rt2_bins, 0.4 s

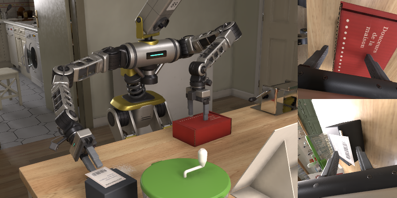R 592 -561 854, 81 12 -58, -57 -8 -82, 42. L 394 26 854, 3 0 -100, 100 1 3, 90. Base. Camera 1569 -971 1397, -81 51 -29, 54 84 -3

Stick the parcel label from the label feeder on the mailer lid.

0 129 128 133 128 128 127 211 128 128 128 128 128 128 48 128 128 128
